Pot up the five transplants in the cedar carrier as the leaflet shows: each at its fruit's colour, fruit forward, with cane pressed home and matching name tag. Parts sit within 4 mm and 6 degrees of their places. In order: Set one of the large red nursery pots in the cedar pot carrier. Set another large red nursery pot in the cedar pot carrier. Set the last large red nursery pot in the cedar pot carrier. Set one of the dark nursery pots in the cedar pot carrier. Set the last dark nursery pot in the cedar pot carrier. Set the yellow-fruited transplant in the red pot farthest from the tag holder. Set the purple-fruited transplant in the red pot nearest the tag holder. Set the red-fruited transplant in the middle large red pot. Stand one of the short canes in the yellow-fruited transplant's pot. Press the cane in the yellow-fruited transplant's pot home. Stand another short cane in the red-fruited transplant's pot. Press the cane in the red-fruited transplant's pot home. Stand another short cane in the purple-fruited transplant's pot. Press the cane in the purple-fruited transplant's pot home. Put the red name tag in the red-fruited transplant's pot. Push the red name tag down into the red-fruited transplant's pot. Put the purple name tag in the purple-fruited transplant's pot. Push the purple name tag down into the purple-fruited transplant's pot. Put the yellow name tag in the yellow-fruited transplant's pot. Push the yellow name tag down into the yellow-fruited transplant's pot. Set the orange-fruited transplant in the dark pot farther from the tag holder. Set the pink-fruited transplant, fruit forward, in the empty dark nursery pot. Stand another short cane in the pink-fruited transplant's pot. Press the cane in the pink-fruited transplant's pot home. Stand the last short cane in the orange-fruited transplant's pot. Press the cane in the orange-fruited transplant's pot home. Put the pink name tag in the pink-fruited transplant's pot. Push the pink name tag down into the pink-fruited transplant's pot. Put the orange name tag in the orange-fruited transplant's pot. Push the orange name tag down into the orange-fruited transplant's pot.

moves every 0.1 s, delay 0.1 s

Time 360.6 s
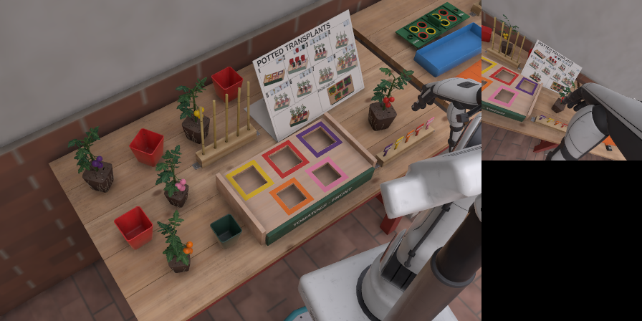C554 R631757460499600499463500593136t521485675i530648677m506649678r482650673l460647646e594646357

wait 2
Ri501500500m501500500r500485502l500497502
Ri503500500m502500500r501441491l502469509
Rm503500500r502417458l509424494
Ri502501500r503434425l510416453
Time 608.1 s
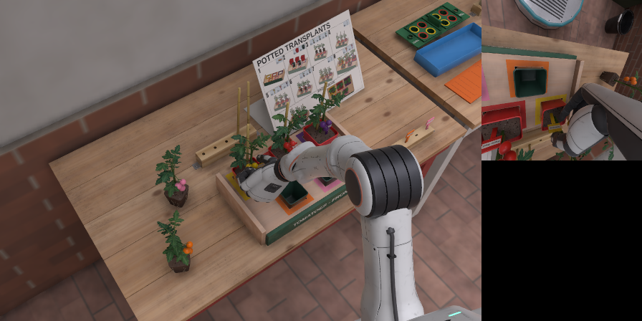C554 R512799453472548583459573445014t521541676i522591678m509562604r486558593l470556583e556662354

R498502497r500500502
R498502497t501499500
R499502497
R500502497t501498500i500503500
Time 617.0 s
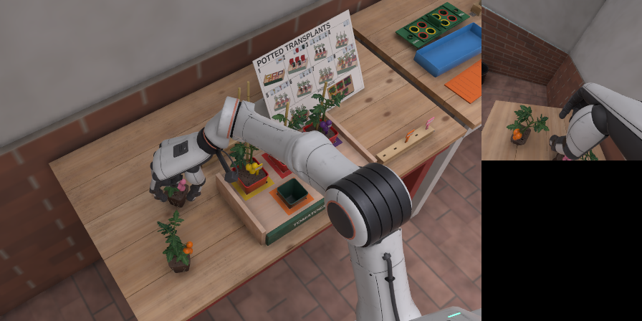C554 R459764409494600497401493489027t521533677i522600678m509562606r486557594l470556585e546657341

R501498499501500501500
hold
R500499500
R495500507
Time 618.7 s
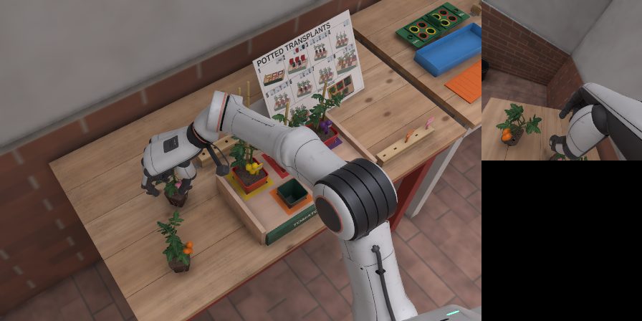C554 R455764412493600499401493486027t521533677i522600678m509562606r486557594l470556585e543659344

R506503462
R505508464499499500500
R505514470499498500500
R503522482
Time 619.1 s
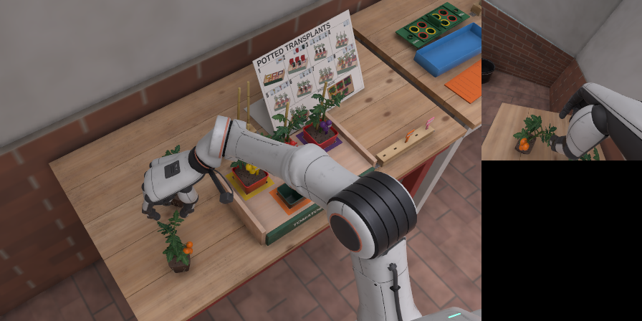C554 R457767395493600499402493484027t521533677i522600678m509562606r486557594l470556585e547654335

R502526493
R502528499
R501527500t500503500i500497500
R501524500t500509500i500491500
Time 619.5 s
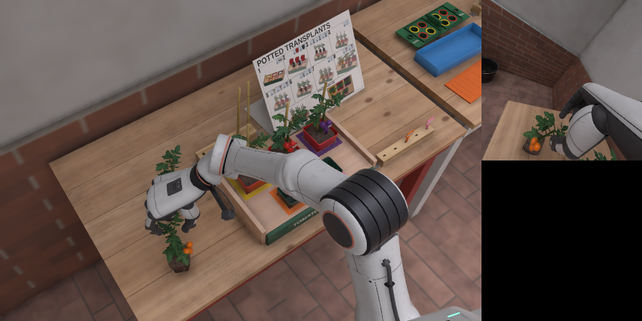C554 R457779392494600499402494483027t521533677i522600678m509562606r486557594l470556585e545655337

R502519499t500512500i500487500
R502510499t500512500i501487500
Rt500511500i501488500
Rt500506500i501494500
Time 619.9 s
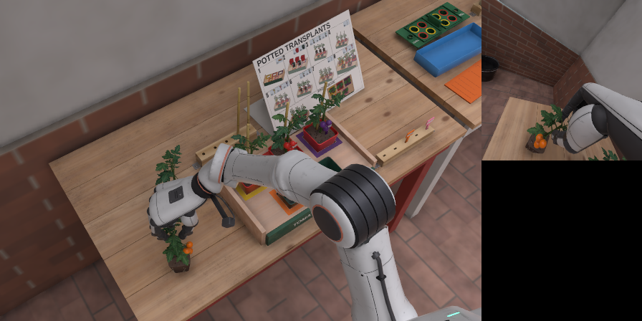C554 R457786392494600498402494483008t522545677i522587679m509562606r486557594l470556585e542658341

Rt500504500i501493500
Rt500505500i501494500
Rt500505500i501493500
Rt500502499i500497499
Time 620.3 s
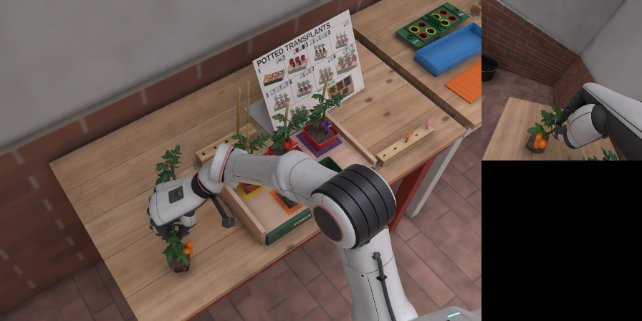C554 R457786392494600499402493483000t522553677i523578679m509562606r486557594l470556585e542658341

Rt500505498i501494498m500500498r500500498l500500498
Rt500509496i501491496m500499495r500500496l501500496
Rt501511496i502489496r500500496
Rm500500495r500500496l501501496
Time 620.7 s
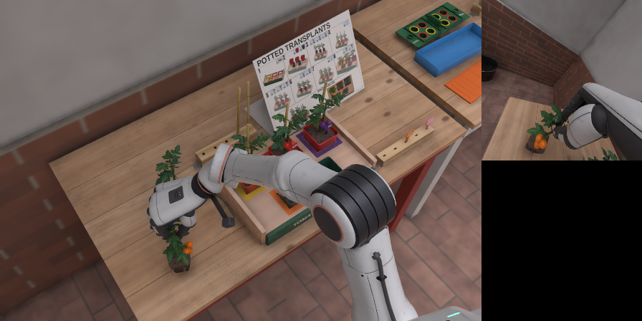C554 R457786392494600499402493483000t521553676i523576678m509561602r486557591l470556582e542658341

Rm500500495r500500496l501501496
Rm500500496r500500496
Rm500500496r500501496l500501497
Rm500500496r500501496l500501497
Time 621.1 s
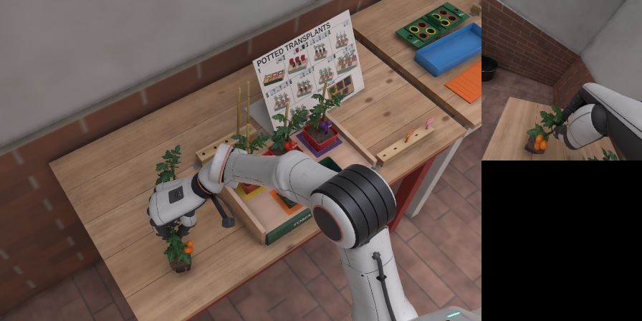C554 R457786392494600499402493483000t521554676i524576678m509561597r486557587l470557578e542658341

Rm500500496r500501496l500501497
Rm500501496r499501497l500501497
hold
R502498500m500502498r499502498l500501498
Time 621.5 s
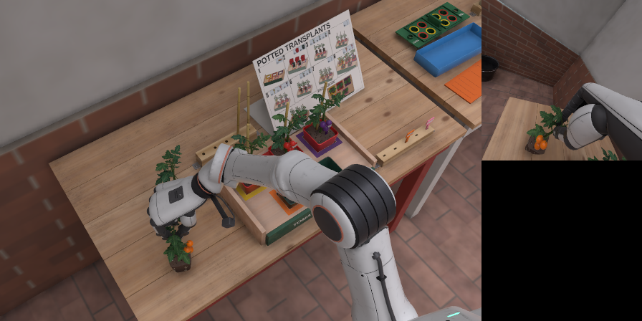C554 R457786392494600499402493483000t521554676i524576678m509562591r486558581l469559574e542658341

hold
hold
Rm500500499r500502499
R501498499
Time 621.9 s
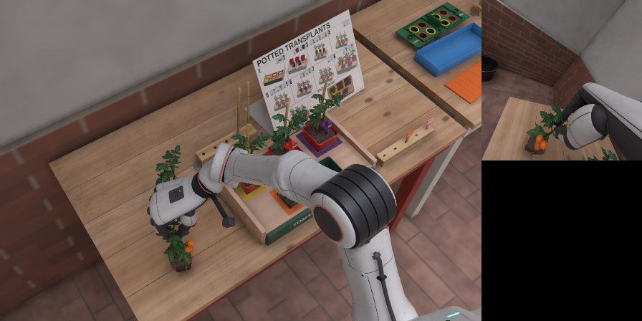C554 R457786392494600499402493483000t521554676i524576678m509564590r486560580l469559572e542658341

R501496499
R503493500
R504490501500501500500
R507486502500503500500
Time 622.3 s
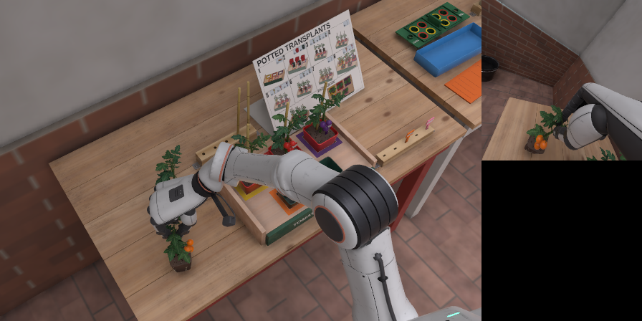C554 R458784392493600499402493483000t521554676i524576678m509564589r486561579l469559572e542657340

R510481504500504500500
R514477507500506500500
R519473510500508500500
R525471513500510500500t502510498
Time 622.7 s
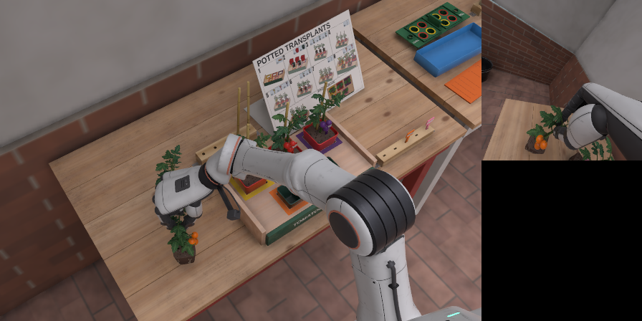C554 R462776395493600499401493491000t521554676i524576678m509564589r486561579l469559572e547654336

R529469516500512500500
R532470518500514500500
R535472520500515499500
R539476522500516499500
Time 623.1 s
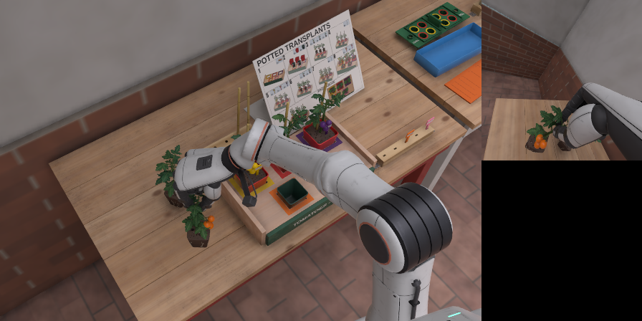C554 R475763403492600501401492510000t522554677i524576678m509564589r486561579l469559572e556650328

R540480523500516499500
R542484524500516499500
R544488525500516499500
R543493525500516499500
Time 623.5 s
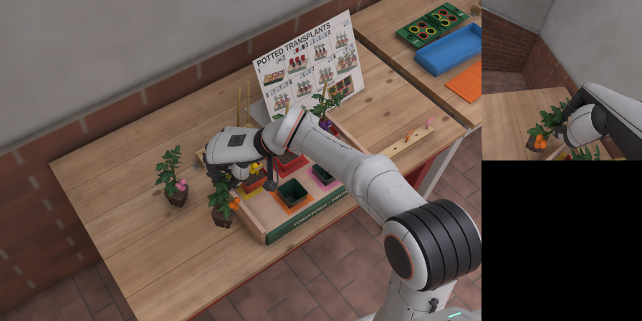C554 R492755413492600502406492534000t522554677i524576678m509564589r486561579l469559572e563647320

R544496526501517499500
R544499526501517498500
R545502526500516498500
R544504526500516499500
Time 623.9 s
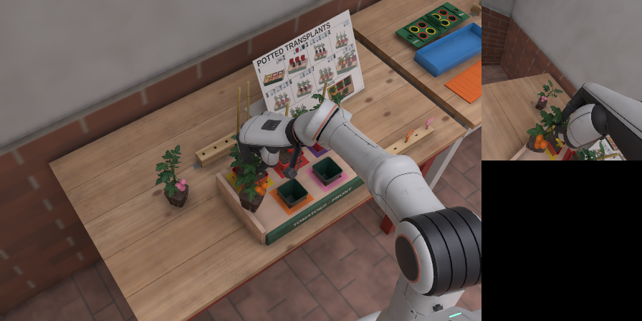C554 R511754425493600504418492557000t522554677i524576678m509564589r486561579l469559572e566647318

R542506525501515499500
R539507522501514499500
R535506520501513499500
R530505518501511498500
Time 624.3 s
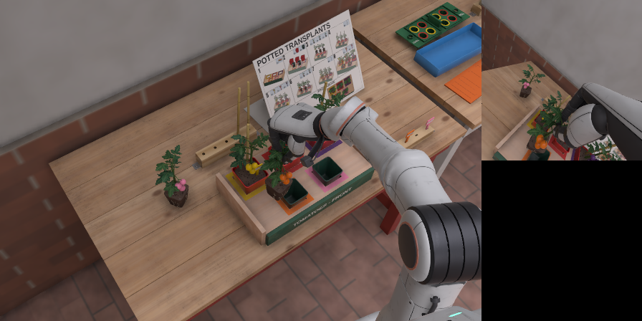C554 R528757436494600505432492573000t522554677i524576678m509564589r486561579l469559572e567647321

R525505515501509498500t503510497
R518504510500507499500
R513503507501505499500
R509502504501503499500
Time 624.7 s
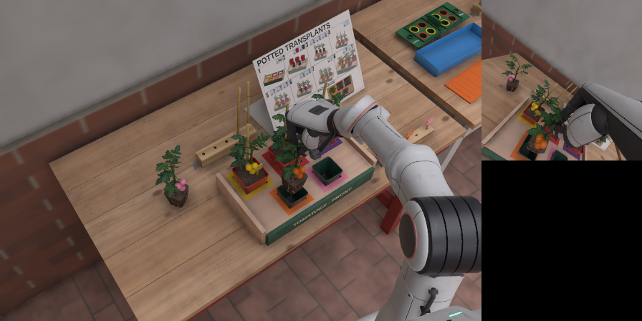C554 R538759442495600505442493581000t522554677i524576678m509564589r486561579l469559572e568648324

R505501502
hold
R501499500
hold
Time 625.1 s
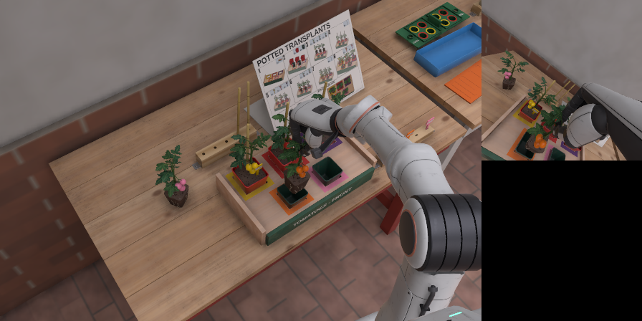C554 R540760443496600506444493582000t523554677i524576678m509564589r486561579l469559572e568648325

hold
hold
hold
hold
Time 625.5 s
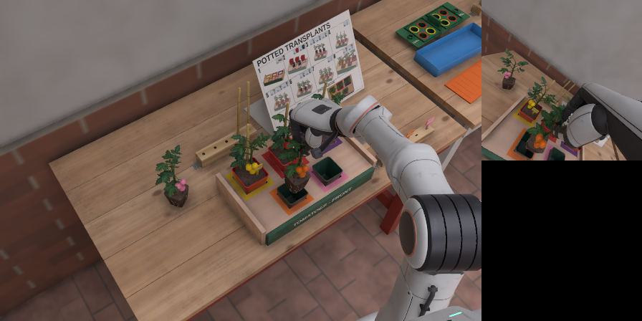C554 R540760443496600506444493582000t523554677i524576678m509564589r486561579l469559572e568648325

hold
R500500498
hold
R500499499
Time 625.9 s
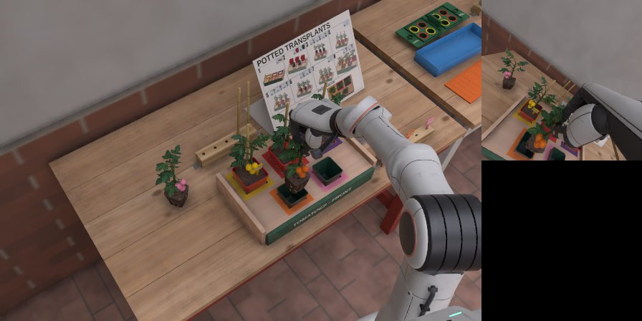C554 R540760443496600506444493582000t523554677i524576678m509564589r486561579l469559572e568648325

hold
hold
R499509498
R498519497
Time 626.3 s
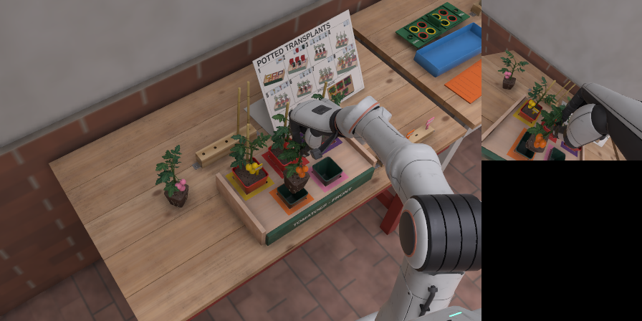C554 R540760443496600506444493582000t523554677i524576678m509564589r486561579l469559572e568648325

R497524497
R497523497
R498524496
R498523497
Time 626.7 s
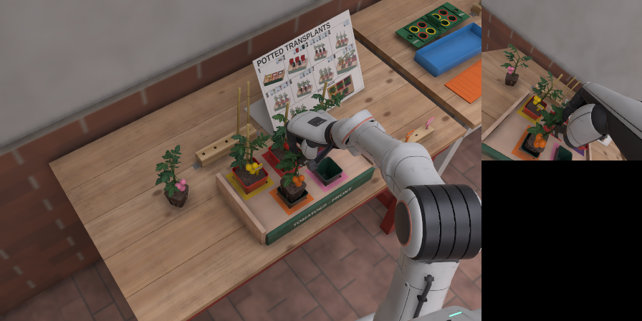C554 R538771442496600506443493582000t523554677i524576678m509564589r486561579l469559572e568649329

R499520498
R500515499
R501507499
hold
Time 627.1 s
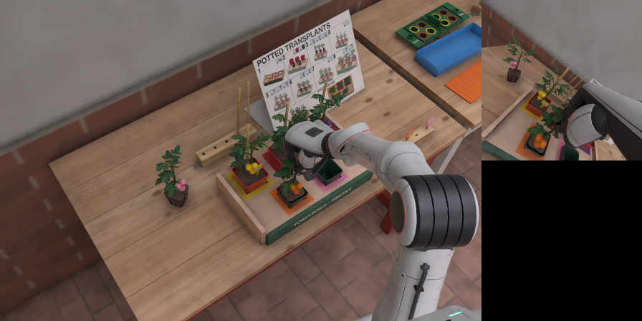C554 R538780442496600506443493582000t523554677i524576678m509564589r486561579l469559572e567651335

hold
R500499499
Rt501511497i501490497
hold
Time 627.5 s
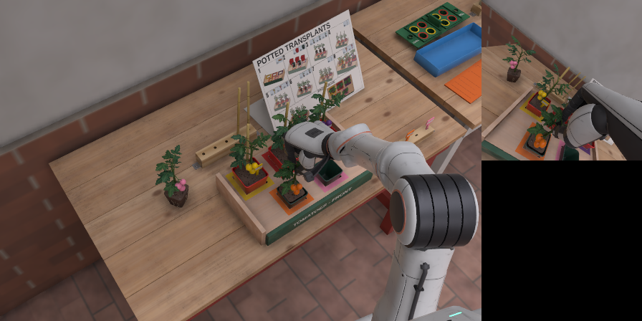C554 R538780442496600506444493582000t523554677i524576678m509564589r486561579l469559572e567651335

hold
hold
R501500499
R501501499500499500500
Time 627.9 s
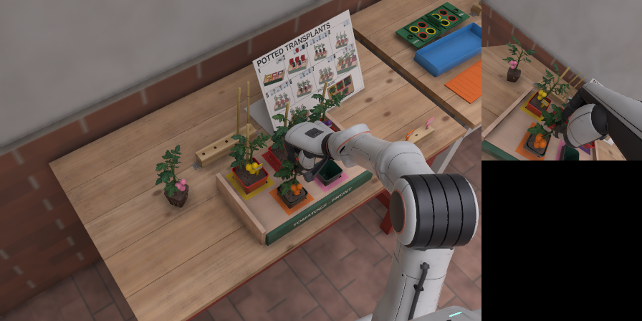C554 R538780442496600506444493582000t522554677i523577679m509564589r486561579l469559572e567651335

R500502498
R500502499
R500503499
R501503499t501507497i501492497
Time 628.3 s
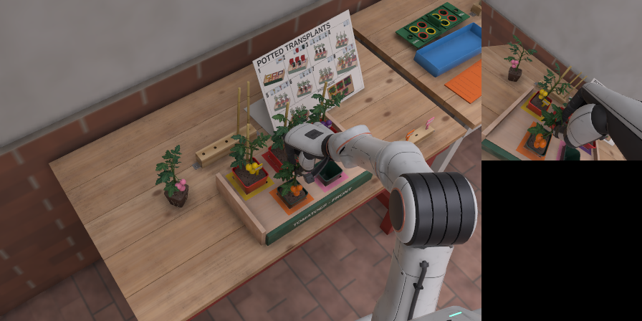C554 R538781442496600506443493582000t522554677i523576679m509564589r486561579l469559572e567651336

R501502499t500503499i500497499
Rt500499500i500501500
Ri500502500
Rt500499500i500502500
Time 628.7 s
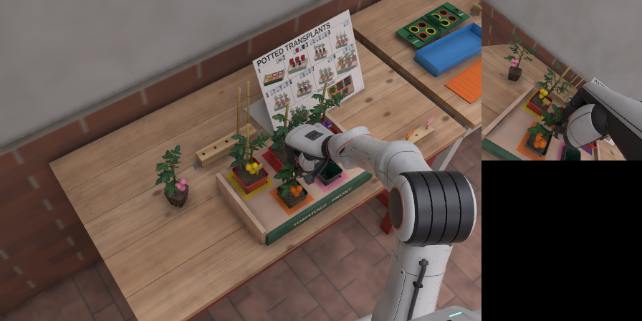C554 R538782442496600506443493582000t522553677i523577679m509564589r486561579l469559572e567652337

Rt501498500i500502500
R500499499t500494500i499507500m500499502r500499502l500499502
Rt500490500i499511500m500500503r500500505
Rt499486500i498515500m500498509r500498505l501497507
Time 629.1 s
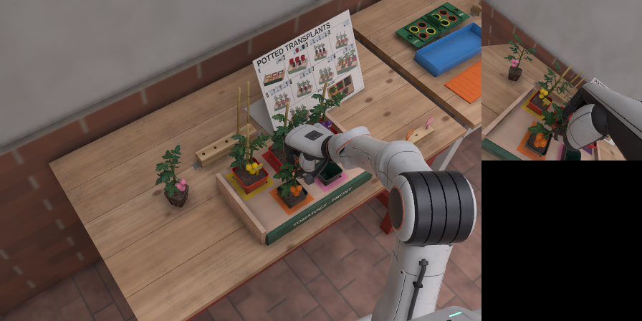C554 R538782441496600506443493582001t522550677i523581679m509563590r486561580l469559573e567652337

Rt500486500i499514500m500499506r500497509l501499504
Rt500492500m500497507l501498507
Rm499498506r500501505l501499506
Rr500500503l501499505
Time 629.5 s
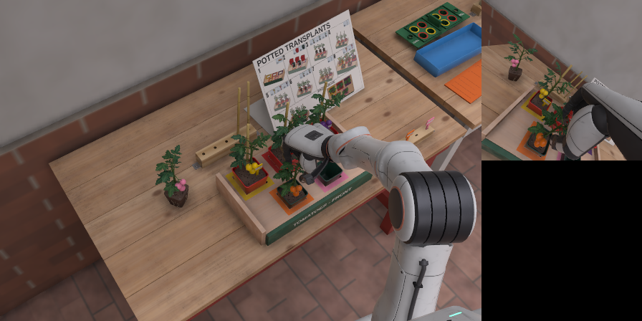C554 R538782441496600506443493582024t522534677i522598679m510560599r486558590l469556581e567652337

Rm500501503
Rm500501502r500499502
Rm500501502
Rm500501502
hold
Rm500501501
hold
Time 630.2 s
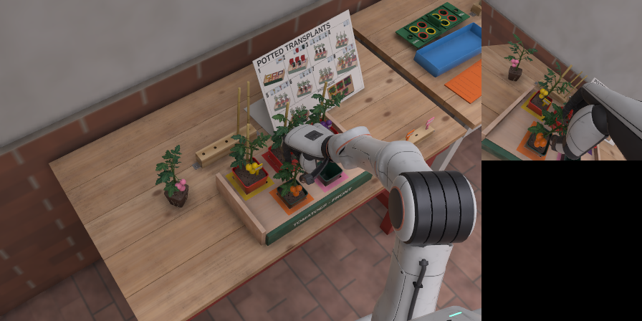C554 R538782441496600506443493582025t521534677i522599679m509561605r486557594l470555584e567652337

hold
R500486499
R500472499
R500462499
R499460500500499500500t500499500i500501500
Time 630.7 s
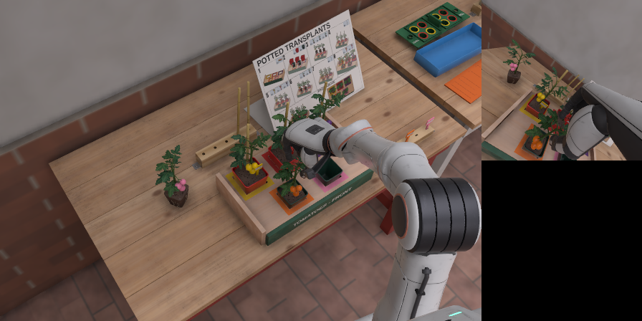C554 R538774441496600506443493582025t521534677i522599679m509562605r486557594l470555584e568650333

R488460504500497500500
R476463507499495500500
R466466510499493500500
R462468512500491500500
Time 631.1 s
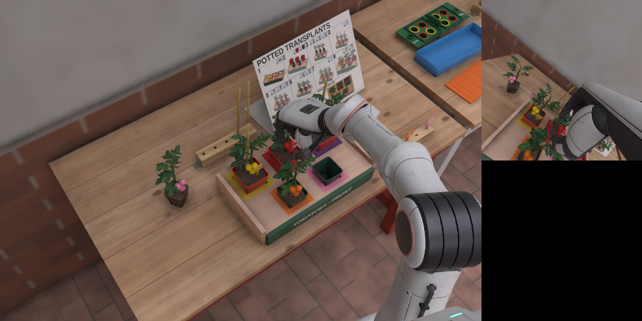C554 R531758444496600506438493579027t521533677i522600679m509562605r486557594l470555584e567648326

R458473513500491500500
R456477514500491501500
R454483515500491501500
R453489515500491501500
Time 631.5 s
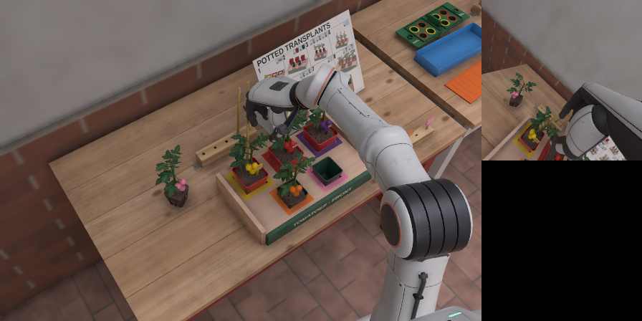C554 R512747450496600505428494569027t521533677i522600679m509562605r486557594l470555584e564650331

R452496515500491501500
R452501515501491502500
R453507515501491502500
R455512515501491502500
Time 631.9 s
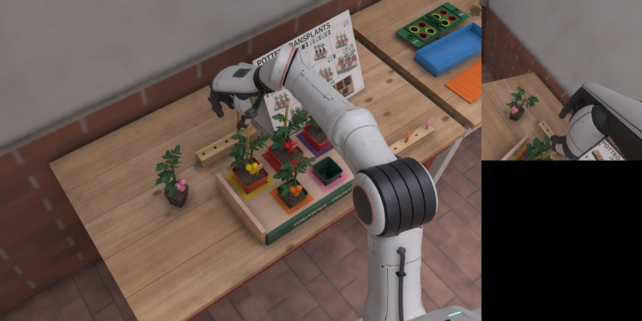C554 R491746457496600503419495559027t521533677i522600679m509562605r486557594l470555584e556655343

R456519514501491502500
R458523513501491502500
R461527513501492502500
R466527512501493502500
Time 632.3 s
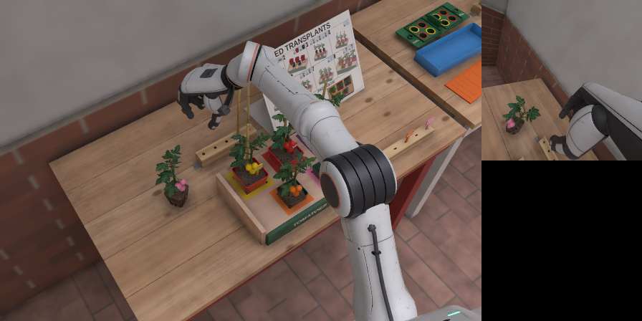C554 R471755463495600502412495547027t521533677i522600679m509562605r486557594l470555584e547666357

R473522509501494502500
R482514506502496502500
R492507502
R499502500501500501500
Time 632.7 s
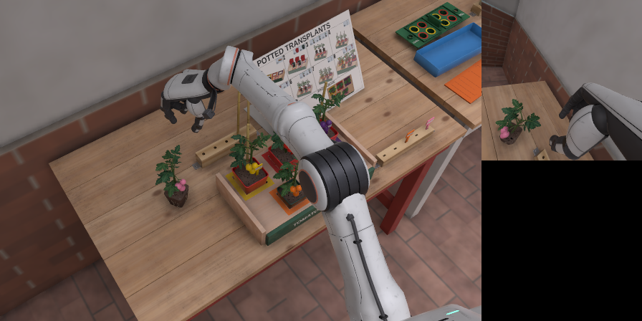C554 R460763466495600502408494540027t521533677i522600679m509562605r486557594l470555584e540676366

hold
hold
hold
hold
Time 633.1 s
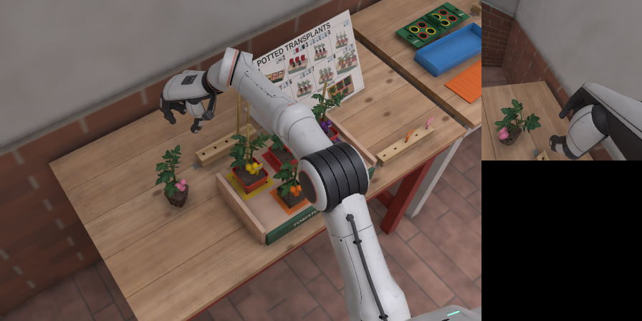C554 R460764467494600503408493540027t521533677i522600679m509562605r486557594l470555584e540676366

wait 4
R502498500
hold
R501499499
hold
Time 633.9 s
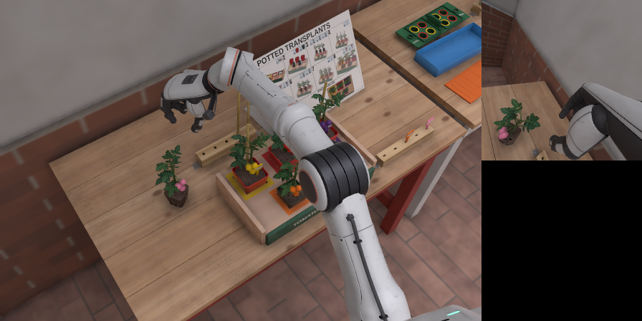C554 R460763467494600503409493540027t521533677i522600679m509562605r486557594l470555584e540676366

R500499497
R496500488
R491501477
R487502468500499500500
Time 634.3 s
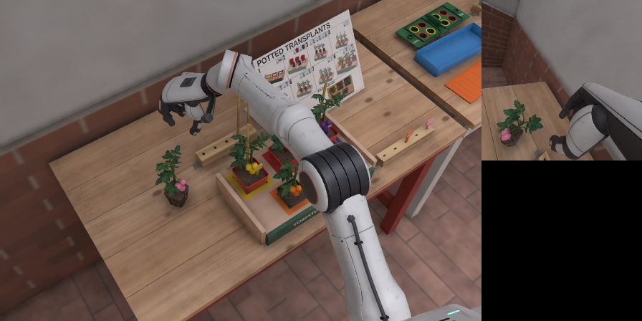C554 R459764465494600503409493540027t521533677i522600679m509562605r486557594l470555584e540675364

R486503465
R486508466
R489514472
R494521484
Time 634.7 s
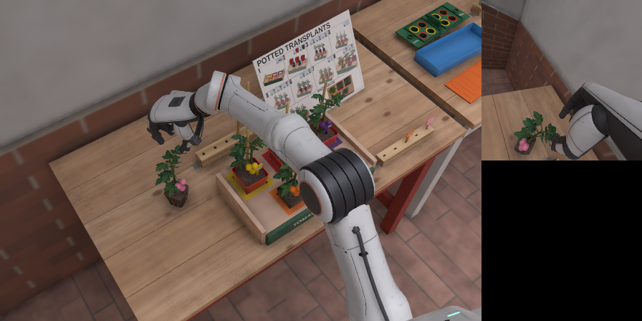C554 R453767449494600503408493539027t521533677i522600679m509562605r486557594l470555584e539669357

R499525494
R501528498
R502527499t500504500i500495500
R502524500t500510500i500489500
